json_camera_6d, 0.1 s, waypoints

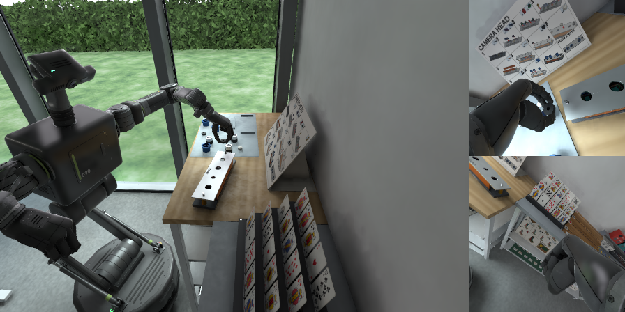R -388 222 567, 2 83 55, 100 -2 -1, 0, tips 21 44 80, 17 48 125, 6 43 74, -10 40 66, -22 39 59. L -52 -73 1115, 4 84 54, -100 2 4, 19, tips 15 -29 124, 25 -63 126, 6 -63 125, -10 -43 56, -22 -42 51. Base. Camera 654, -3 -83 -55
{"right": {"position": [-0.388, 0.222, 0.567], "rotation": [0.002, -0.553, 0.833, 1.000, -0.019, -0.015], "gripper": 0.000, "thumb": [0.021, 0.044, 0.080], "index": [0.017, 0.048, 0.125], "middle": [0.006, 0.043, 0.074], "ring": [-0.010, 0.040, 0.066], "little": [-0.022, 0.039, 0.059]}, "left": {"position": [-0.052, -0.073, 1.115], "rotation": [-0.021, 0.540, -0.841, -0.999, 0.020, 0.038], "gripper": 0.019, "thumb": [0.015, -0.029, 0.124], "index": [0.025, -0.063, 0.126], "middle": [0.006, -0.063, 0.125], "ring": [-0.010, -0.043, 0.056], "little": [-0.022, -0.042, 0.051]}, "base": [0.000, 0.000, 0.000]}

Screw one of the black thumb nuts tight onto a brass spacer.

{"right": {"position": [-0.388, 0.222, 0.567], "rotation": [-0.009, -0.552, 0.834, 0.999, -0.031, -0.009], "gripper": 0.000, "thumb": [0.022, 0.045, 0.081], "index": [0.017, 0.048, 0.125], "middle": [0.006, 0.043, 0.075], "ring": [-0.010, 0.040, 0.066], "little": [-0.022, 0.039, 0.059]}, "left": {"position": [-0.040, -0.042, 1.088], "rotation": [-0.065, 0.540, -0.839, -0.997, -0.005, 0.074], "gripper": 0.005, "thumb": [0.018, -0.051, 0.117], "index": [0.022, -0.050, 0.122], "middle": [0.006, -0.054, 0.122], "ring": [-0.010, -0.043, 0.056], "little": [-0.022, -0.042, 0.051]}, "base": [0.000, 0.000, 0.000]}
